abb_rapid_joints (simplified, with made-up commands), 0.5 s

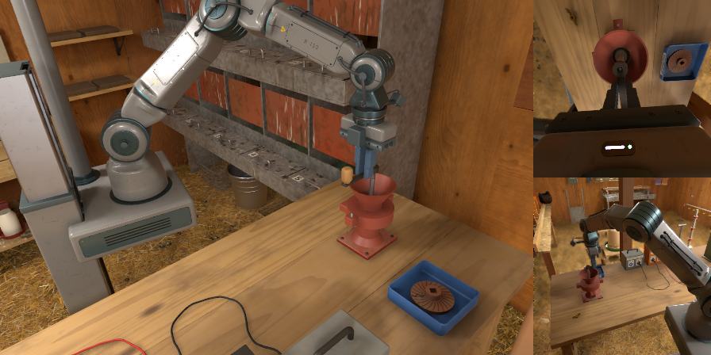R joints 15 43 -43 80 30 69 107, 502 -383 216, 0 0 -100, 20 -98 0, 13. Torso joints 504. Base. Camera -3 -961 638, 36 79 -50, 89 -45 -6
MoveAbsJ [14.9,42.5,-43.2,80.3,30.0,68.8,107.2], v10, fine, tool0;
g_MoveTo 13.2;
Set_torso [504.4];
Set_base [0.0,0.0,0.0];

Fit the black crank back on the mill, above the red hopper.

MoveAbsJ [15.1,43.7,-42.5,81.4,30.7,66.8,106.7], v40, fine, tool0;
g_MoveTo 0.0;
Set_base [0.1,0.0,0.0];
